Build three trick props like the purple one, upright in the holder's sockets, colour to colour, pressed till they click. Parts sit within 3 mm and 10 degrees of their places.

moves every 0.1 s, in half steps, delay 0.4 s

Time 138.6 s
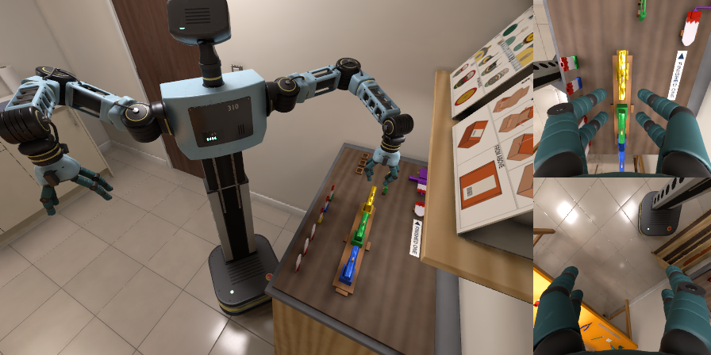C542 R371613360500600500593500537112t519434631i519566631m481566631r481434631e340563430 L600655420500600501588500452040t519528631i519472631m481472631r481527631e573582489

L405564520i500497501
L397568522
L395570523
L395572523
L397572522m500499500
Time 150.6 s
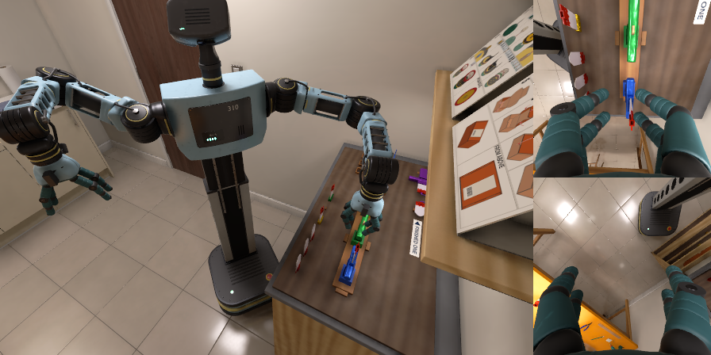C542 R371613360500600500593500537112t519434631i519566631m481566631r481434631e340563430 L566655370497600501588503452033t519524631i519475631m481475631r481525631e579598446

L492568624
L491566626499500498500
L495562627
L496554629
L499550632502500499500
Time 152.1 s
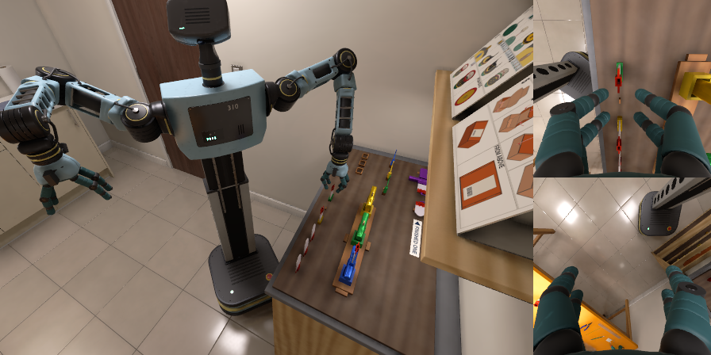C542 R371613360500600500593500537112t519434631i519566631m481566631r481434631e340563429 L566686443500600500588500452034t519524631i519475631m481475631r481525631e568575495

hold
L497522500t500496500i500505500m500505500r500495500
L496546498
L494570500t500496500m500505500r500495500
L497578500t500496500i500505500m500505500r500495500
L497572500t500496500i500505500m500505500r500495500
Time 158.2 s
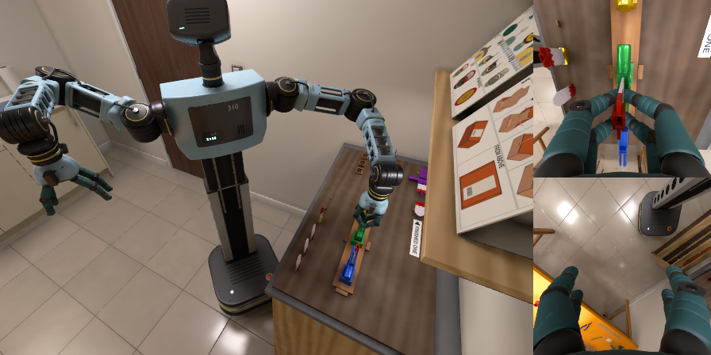C542 R371613360500600500593500537112t519434631i519566631m481566631r481434631e340563429 L580673382495600502588506452000t519506629i519494630m481496630r481504630e580599455

L501520502
L501524502
L503526503t500470478i500542459
L503530503
L504530502
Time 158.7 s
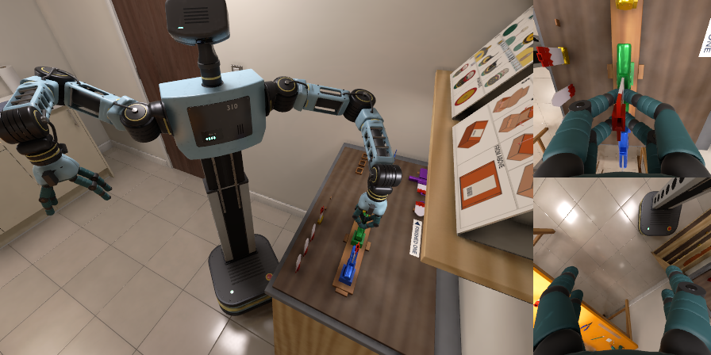C542 R370613360500600500593500537112t519434631i519566631m481566631r481434631e340563429 L579673382496600502588505452000t519506629i519495630m481496630r481504630e580599455

hold
L506502500
L504502499
L504504499
hold
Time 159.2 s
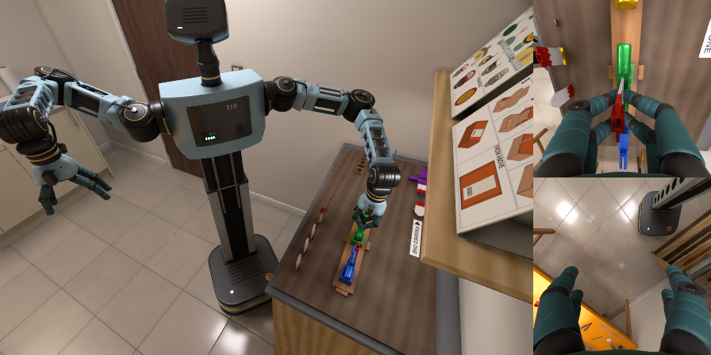C542 R370613361500600500593500537112t519434631i519566631m481566631r481434631e340563429 L579674382496600503588504452000t519505628i519494629m481496630r481504630e579600454

hold
hold
hold
hold
L500504503t500483490i500528481m500528480r500471480
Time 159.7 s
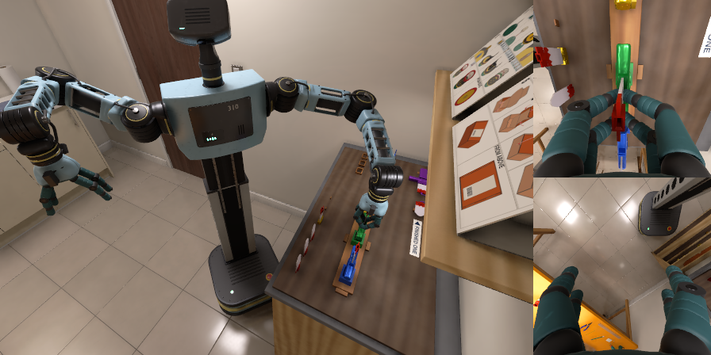C542 R371613360500600500593500537112t519434631i519566631m481566631r481434631e340563429 L580674382495600502588505452000t519505628i519494630m481496630r481504630e580600455

L500500503t500498499i500503499m500503499r500497499
L498492504t500502500i500498500m500498500r500502500
L500478503t500504500i500496500m500496500r500504500
L500450503t500510501i500491500m500489500r500511500
L500424503t500519501i500482500m500483500r500517500
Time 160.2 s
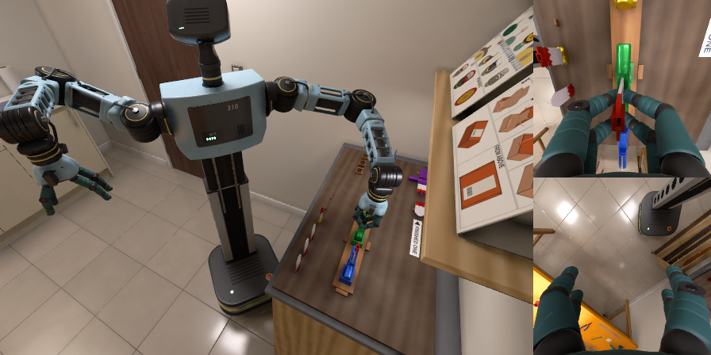C542 R371613360500600500593500537112t519434631i519566631m481566631r481434631e340563429 L580674382495600502588505452000t519506629i519493630m481495630r481505631e580599455

L498408504t500514502i500485501
L495406504i500491501
L489422512m500495500r500505500
L480444523i500499500
L465476542
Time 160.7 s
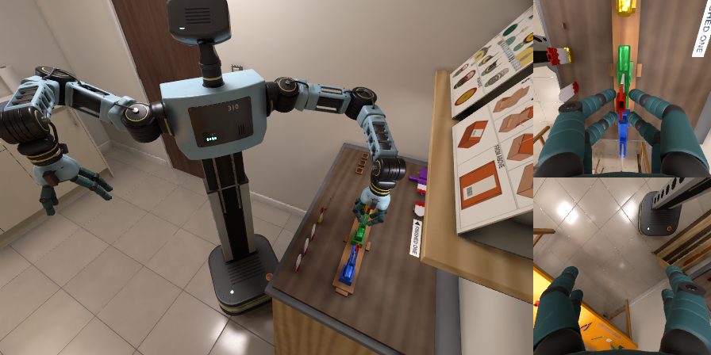C542 R371613360500600500593500537112t519434631i519566631m481566631r481434631e340563430 L580663382495600502588505452028t519523630i519478631m481480631r481520631e580596457

L450504555500500500500
L438540566500500497500
L432568568
L431588564499500496500
L433598557
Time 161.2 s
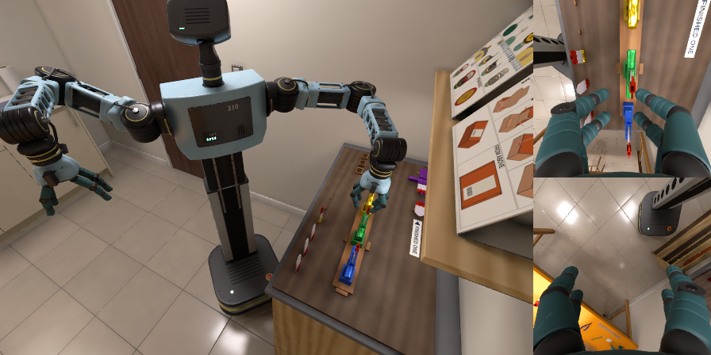C542 R371613360500600500593500537112t519434631i519566631m481566631r481434631e340563429 L575653388496600502588505452033t519525631i519475631m481475631r481525631e580593463

L431600555497500497500
L430598557
L431586558499502498500
L437572556499500498500
L453554544
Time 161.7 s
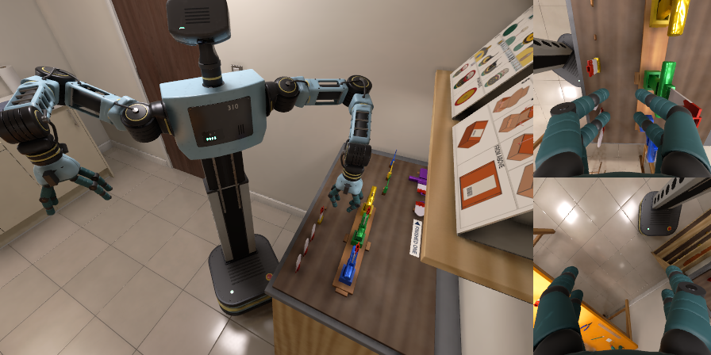C542 R371613360500600500593500537112t519434631i519566631m481566631r481434631e340563429 L561670400499600501588502452033t519525631i519475631m481475631r481525631e579593471

L468538531
L485522516
L492510507
hold
hold
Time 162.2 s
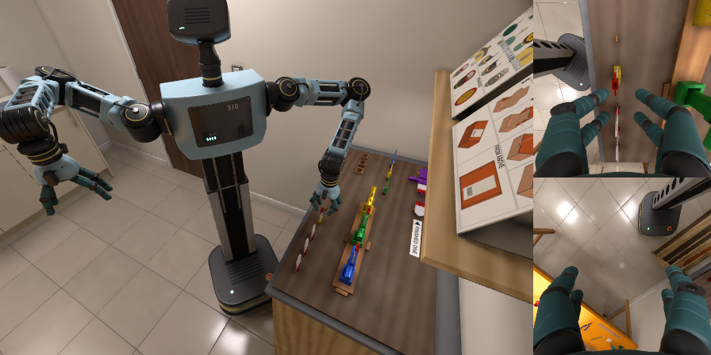C542 R371613360500600500593500537112t519434631i519566631m481566631r481434631e340563429 L549685410500600500588500452033t519525631i519475631m481475631r481525631e579595472

hold
L498522501t500495500i500505500m500505500r500495500
L498544501
L498570501t500495500m500505500r500495500
L500578500t500495500i500505500m500505500r500495500
L498574501t500495500i500504500m500505500r500495500e499530469
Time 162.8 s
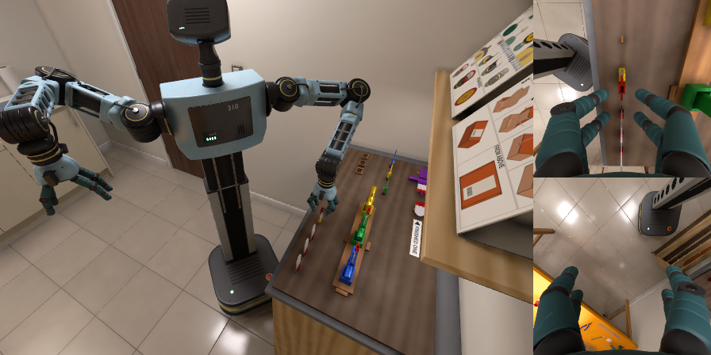C542 R371613360500600500593500537112t519434631i519566631m481566631r481434631e340563429 L549687411500600500588500452032t519524631i519476631m481476631r481524631e578596471

L500558500t500495500i500504500m500505500r500495500e499524474
L500534503499502498500t500495500i500504500m500505500r500495500
L500516503t500495500i500504500m500505500r500495500
Lt500495500i500504500m500505500r500495500
Lt500495500i500504500m500505500r500495500
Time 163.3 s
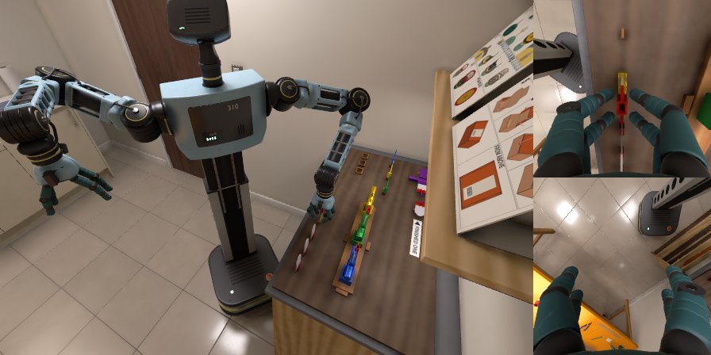C542 R371613360500600500593500537112t519434631i519566631m481566631r481434631e340563429 L548701411500600500588500452017t519516631i519483631m481483631r481516631e578603466

Lt500495500i500504500m500505500r500495500
Lt500495500i500504500m500505500r500495500
Lt500496500i500504500m500505500r500495500
L498496501t500499500i500505500m500504500r500496500
L498488501t500488493i500519490m500518490r500481489
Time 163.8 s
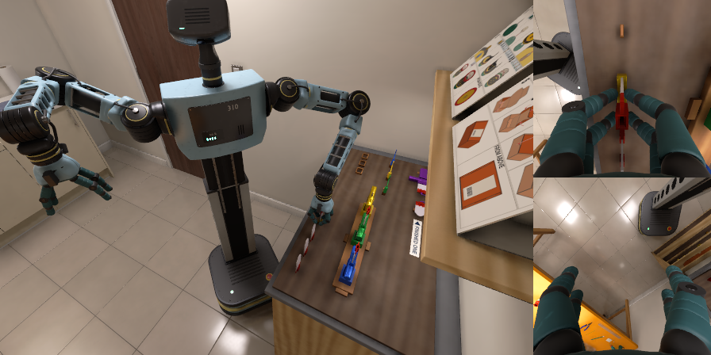C542 R371613360500600500593500537112t519434631i519566631m481566631r481434631e340563429 L548704411500600500587500451004t519508631i519488631m481490631r481510631e578604465

L498474501t500476484i500535475m500534474r500465473
L501456502t500468474i500544458m500543457r500457456
L504440502t500469476i500543460r500458458
L521428503i500543459
L542422508r500458458
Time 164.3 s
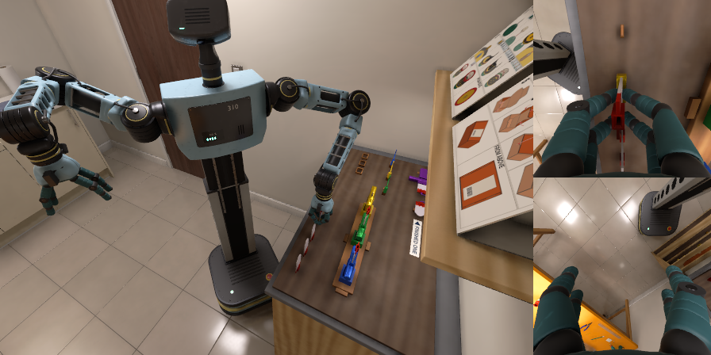C542 R371613360500600500593500537112t519434631i519566631m481566631r481434631e340563429 L548702411500600500587500451000t519505630i519492631m481495631r481505631e578603466

L574420515
L596422522
L613426528
L618430534500498500500
L622434536
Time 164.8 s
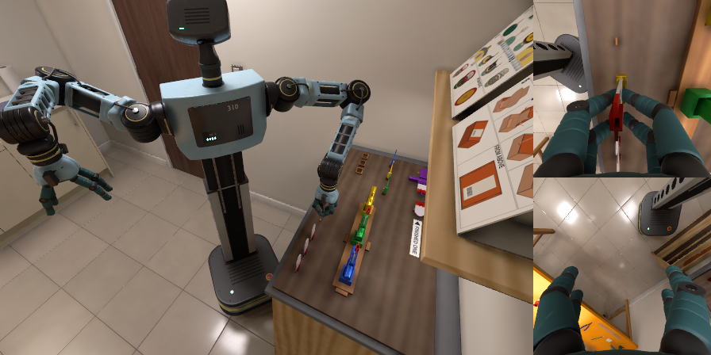C542 R371613360500600500593500537112t519434631i519566631m481566631r481434631e340563429 L554688412500600500587500451000t519504629i519492630m481495630r481504630e578594473

L621438535
L616446529
L605458522
L580474515
L556488509
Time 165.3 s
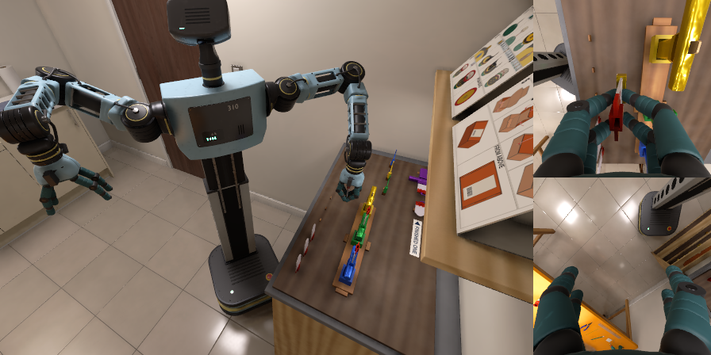C542 R371613360500600500593500537112t519434631i519566631m481566631r481434631e340563429 L579673418500600500588500452000t519504629i519492630m481495630r481504630e574583486

L529496506
hold
L501500502
hold
hold
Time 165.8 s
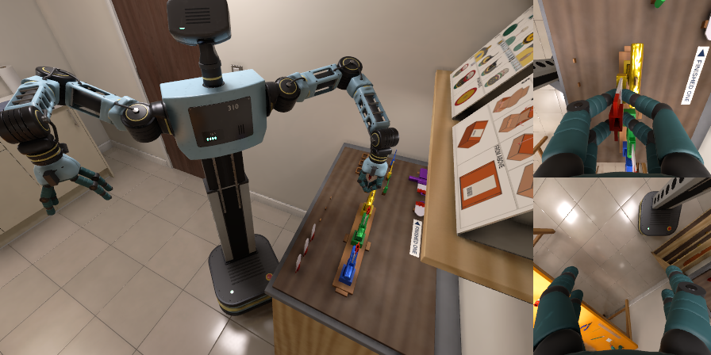C542 R371613360500600500593500537112t519434631i519566631m481566631r481434631e340563429 L595668421500600500588500452000t519504629i519492630m481495630r481504630e573581488

hold
hold
L497500500
Lt500471478i500543458
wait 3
L504500499
L507500496500500503500
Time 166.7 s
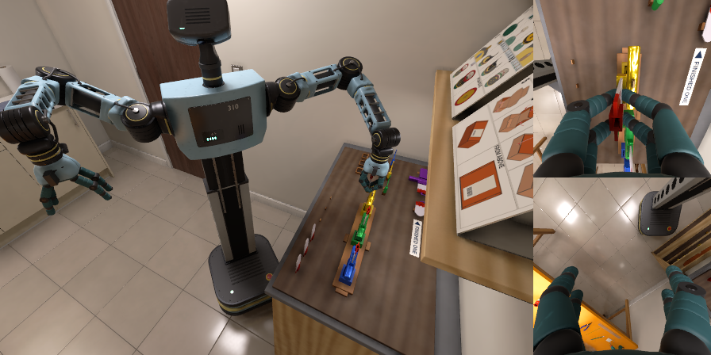C542 R371613360500600500593500537112t519434631i519566631m481566631r481434631e340563429 L595668421500600500588500452000t519504629i519492630m481495630r481504630e573581487

L510500494501500504500
L512500492
L513500494501500504500
L513500494
L512502495501500504500
L510502494
L509506495503500503500
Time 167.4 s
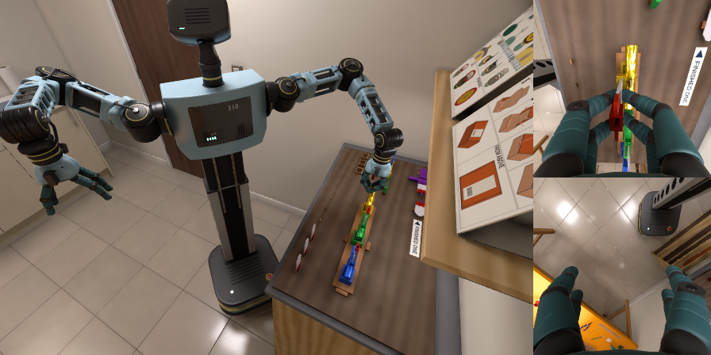C542 R371613360500600500593500537112t519434631i519566631m481566631r481434631e340563429 L597668420498600500588502452000t519504629i519492630m481495630r481504630e574583486

L507508496
L504512499501500502500
L503512500
L500512500
L498512501
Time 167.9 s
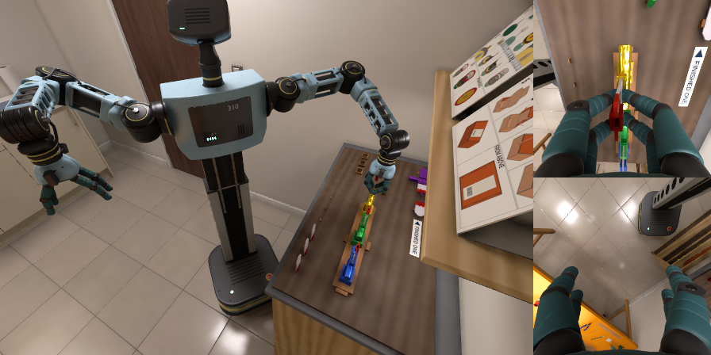C542 R371613360500600500593500537112t519434631i519566631m481566631r481434631e340563429 L599669419495600501588505452000t519504629i519492630m481495630r481504630e575584483

L498512501
L498512501
L498512501
L498512501
L498512501
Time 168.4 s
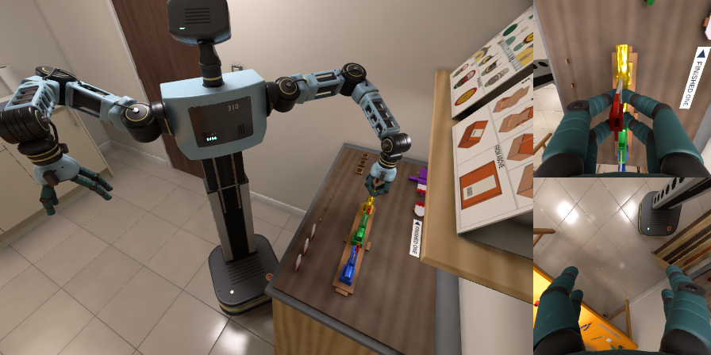C542 R371613360500600500593500537112t519434631i519566631m481566631r481434631e340563429 L600671418495600502588505452000t519504629i519492630m481495630r481504630e576585482

L498512501
L498514501
L500518500
L501522502
L501524502
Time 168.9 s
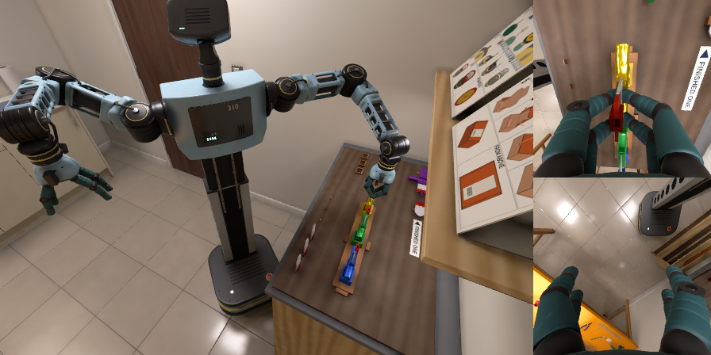C542 R371613360500600500593500537112t519434631i519566631m481566631r481434631e340563429 L600674418495600502588505452000t519504629i519492630m481495630r481504630e576586481

L501528502t500470477i500543460
L503528500
L503528500
L506504500498500501500
L504504499
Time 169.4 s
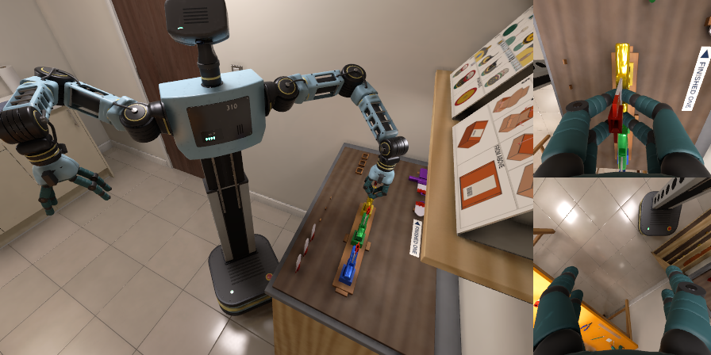C542 R370613360500600500593500537112t519434631i519566631m481566631r481434631e340563429 L599674418496600502588505452000t519504629i519492630m481495630r481504630e576586481

hold
hold
hold
hold
hold
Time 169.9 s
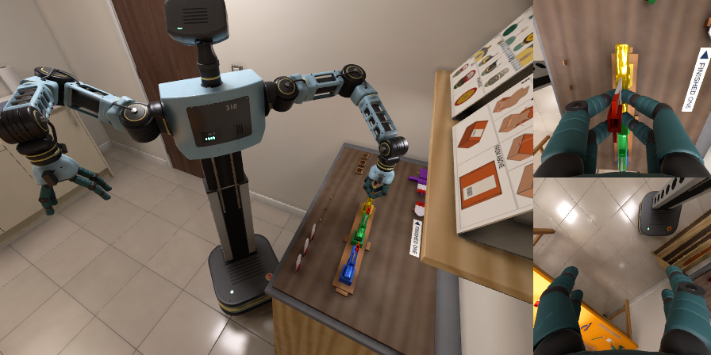C542 R371613360500600500593500537112t519434631i519566631m481566631r481434631e340563429 L600674418496600503588505452000t519503628i519492630m481495630r481504630e576586481

hold
L500504503500502503500t500477484i500536473m500535471r500465471
L498500501t500492496i500514494m500514493r500486493
L498492501498500501500t500501500i500499500m500499500r500501500
L500478500t500503500i500497500m500497500r500503500
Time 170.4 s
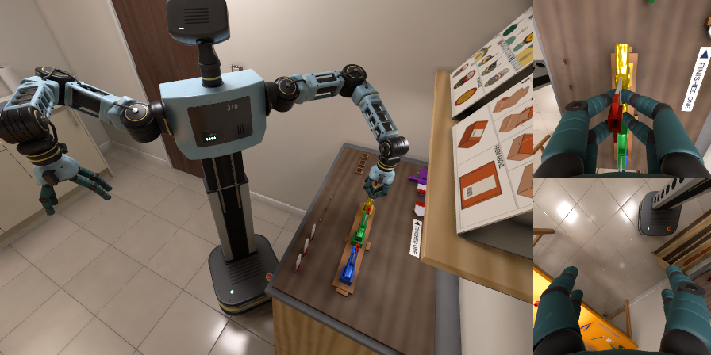C542 R371613360500600500593500537112t519434631i519566631m481566631r481434631e340563429 L600674418496600502588505452000t519503629i519492630m481495630r481504630e576586481

L500450500t500504500i500495500m500495500r500505500
L498424501t500515501i500486500m500487500r500514500
L497412503t500515501i500486500m500487500
L495414504t500511501i500493500r500511500
L488430508t500504501i500499500
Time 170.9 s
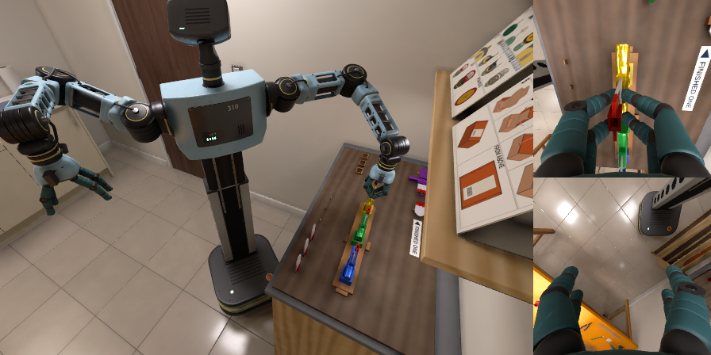C542 R371613360500600500593500537112t519434631i519566631m481566631r481434631e340563429 L600672418495600502588505452001t519506629i519489630m481492631r481507631e576585482

L475448514t500501501
L450466528
L422478539m500499500
L398494550
L383508555e454462557
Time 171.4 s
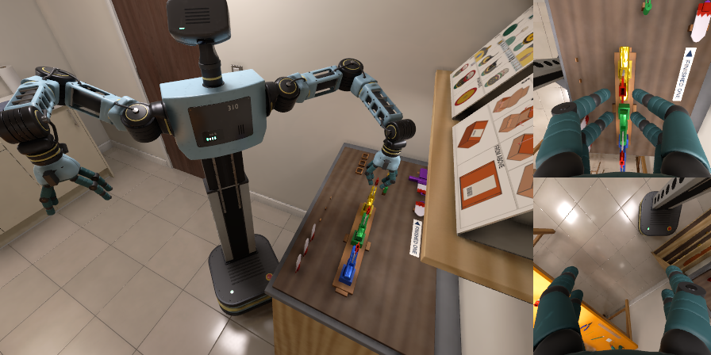C542 R371613360500600500593500537112t519434631i519566631m481566631r481434631e340563429 L599656419495600502588505452027t519521631i519478630m481480631r481521631e573581487

L387514557e453468552
L402514555i500500501
L428514545
L451516532
L475514517
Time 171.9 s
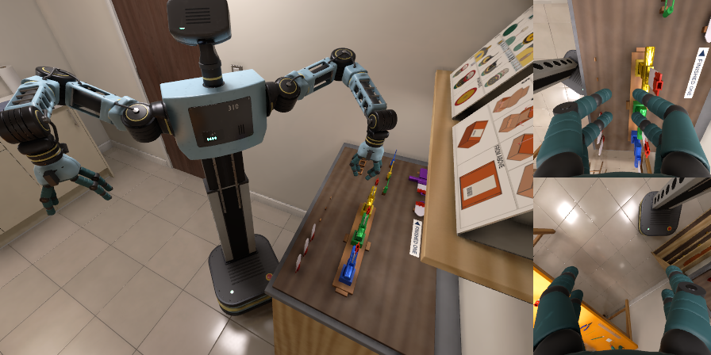C542 R371613360500600500593500537112t519434631i519566631m481566631r481434631e340563429 L581653428496600502588504452026t519521631i519479630m481479631r481521631e565573498

L490508506
hold
hold
hold
hold
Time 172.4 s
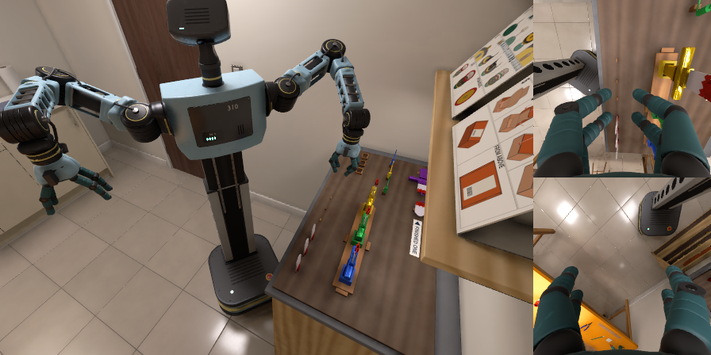C542 R371613360500600500593500537112t519434631i519566631m481566631r481434631e340563429 L569656435495600501588505452026t519521631i519479631m481479631r481521631e560569503

B501508500
B502522500
B504537500
B505547500
B506551500
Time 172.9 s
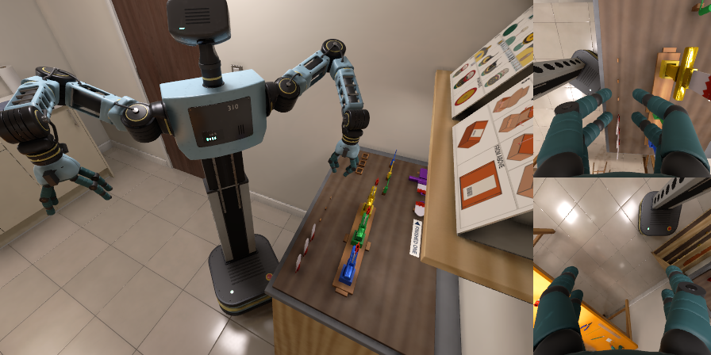C542 R371613360500600500593500537112t519434631i519566631m481566631r481434631e340563430 L569656435495600502588505452026t519521631i519479631m481479631r481521631e561569503

B505549500
B505541500
B503528500
hold
hold
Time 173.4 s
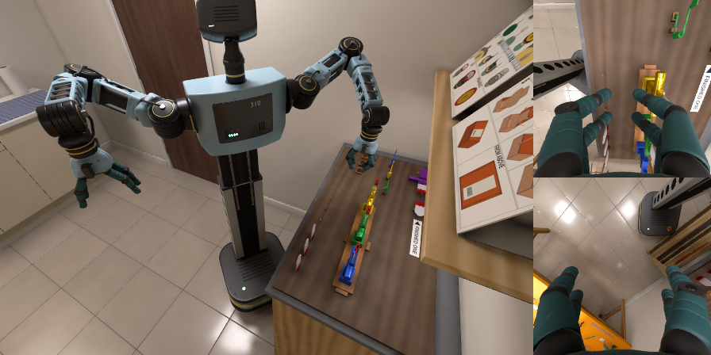C542 R395612367500600500593500537112t519434631i519566631m481566631r481434631e362563436 L593657442494600502588506452026t519521631i519479631m481479631r481521631e583569509

hold
hold
hold
hold
hold
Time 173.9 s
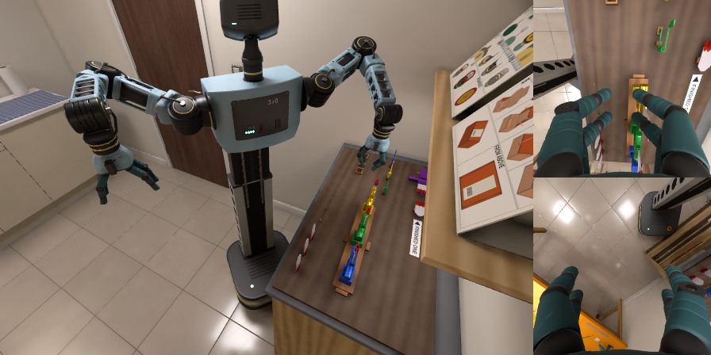C542 R399613368500600500593500537112t519434631i519566631m481566631r481434631e369563437 L597656443495600502588505452026t519521631i519479631m481479631r481521631e589569511

hold
hold
hold
L507502508
L520506520
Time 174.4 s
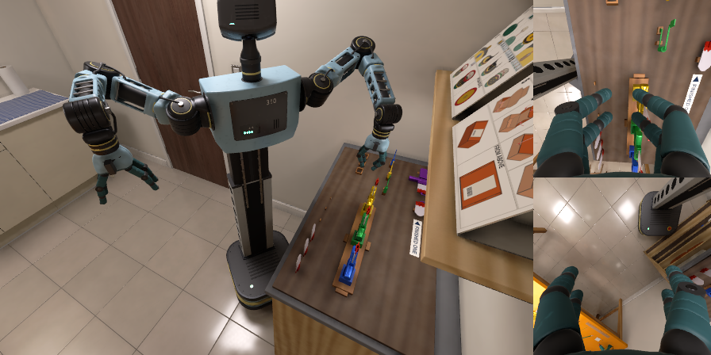C542 R401613368500600500593500537112t519434631i519566631m481566631r481434631e369563437 L599657443495600502588505452026t519521631i519479631m481479631r481521631e589569511

L543514540
L559520558
L573526574499500498500
L584530586e476492518
L588534593499500496500e480502517
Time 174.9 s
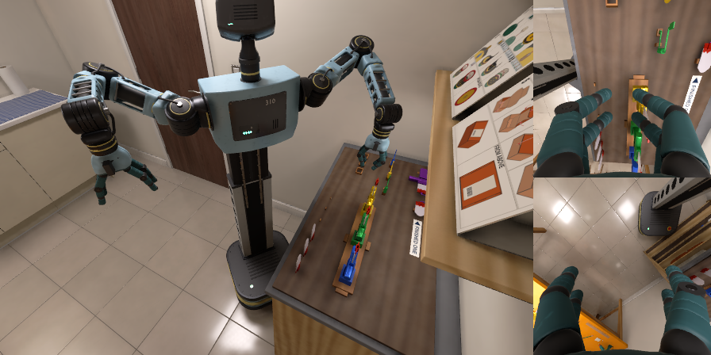C542 R400613368500600500593500537112t519434631i519566631m481566631r481434631e369563437 L601657446495600502588505452026t519521631i519479631m481479631r481521631e588568511

L592534595
L590536596
L592536595500500494500
L592536595
L593536594e514530498
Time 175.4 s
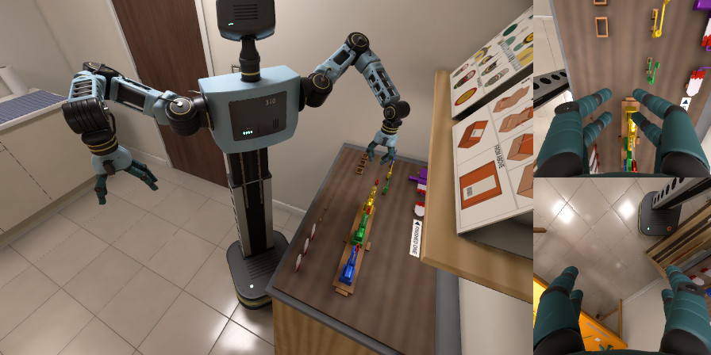C542 R400613368500600500593500537112t519434631i519566631m481566631r481434631e369563437 L618664463495600501588504452026t519521631i519479631m481479631r481521631e584567515

L593534594500500494500e520540496
L593534594
L592536592
L592538589
L586536582502500496500
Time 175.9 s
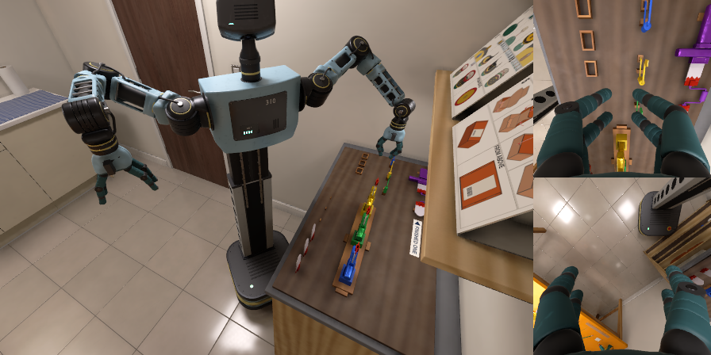C542 R400613368500600500593500537112t519434631i519566631m481566631r481434631e369563437 L638671483497600500588503452026t519521631i519479631m481479631r481521631e586572515

L578534573
L558528553
L540522534
L522514516500500497500
hold
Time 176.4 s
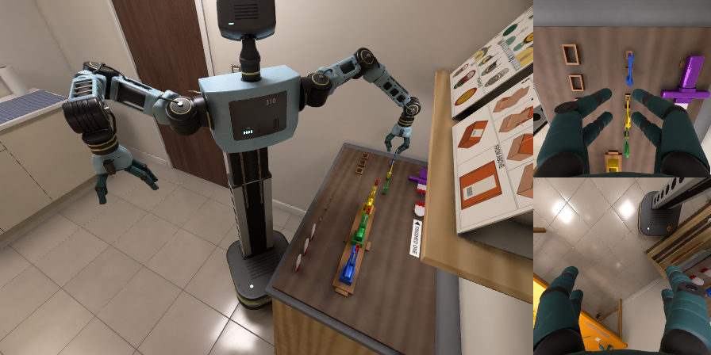C542 R401613368500600500593500537112t519434631i519566631m481566631r481434631e369563437 L656679501498600500588501452026t519521631i519479631m481478631r481521631e593582509

hold
hold
hold
hold
hold
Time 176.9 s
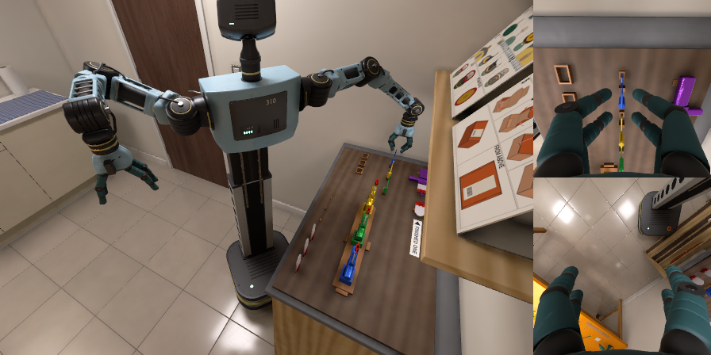C542 R401613368500600500593500537112t519434631i519566631m481566631r481434631e369563437 L661682506500600500588500452026t519521631i519479631m481478631r481521631e597587505

L499498498
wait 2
L496512498t500495500i500506500m500504500r500495500
L495526497
L493534495t500495500i500506500m500504500
L497532497t500495500i500506500m500504500r500495500e506520489
L499520498t500495500i500506500m500504500r500495500
L500510500t500495500i500506500m500504500
Lt500495500i500506500m500504500r500495500
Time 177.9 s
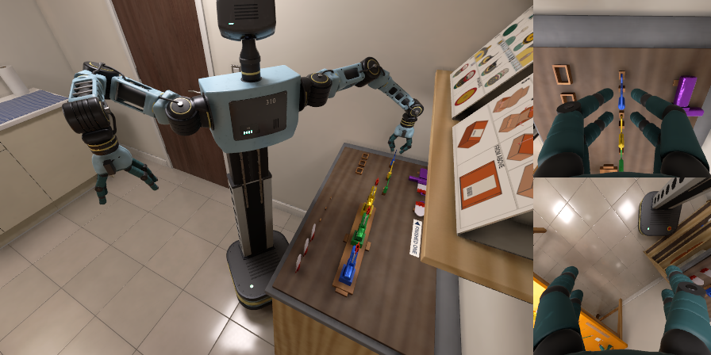C542 R401613368500600500593500537112t519434631i519566631m481566631r481434631e369563437 L661685506500600500588500452018t519517631i519483631m481481631r481518631e598588504

Lt500495500i500506500m500504500r500495500
Lt500495500i500506499m500504500r500495500
Li500502499m500504500r500495500
Lt500500499i500501499m500504500r500495500
L499496498m500504500r500496500
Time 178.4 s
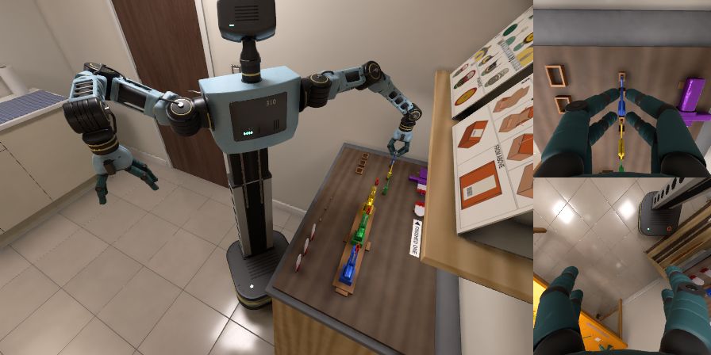C542 R401613368500600500593500537112t519434631i519566631m481566631r481434631e369564437 L661689505500600500588500452003t519510631i519491631m481487631r481512631e598590503

L497488500m500504500
L497474500t500487495i500517492m500515493r500485492
L497458500t500477487i500532479m500529480r500470479
L495444497t500470480i500540466m500538467r500461465
L479434489t500472481i500540466m500537469r500463467
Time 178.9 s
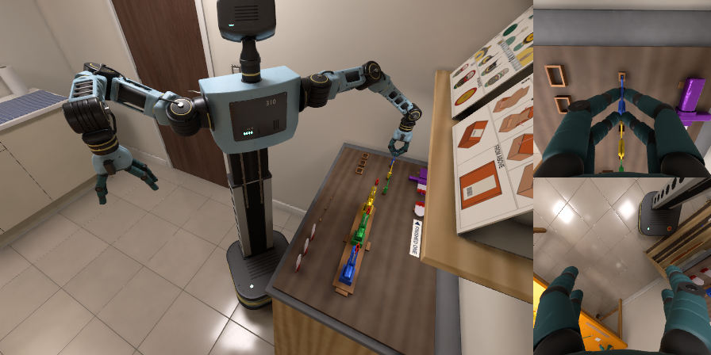C542 R401613368500600500593500537112t519434631i519566631m481566631r481434631e369564437 L661688505500600500588500452001t519509631i519492631m481491631r481506631e598590504

L459428478t500473482
L436422461e443436553
L417420445
L405422429
L400430420
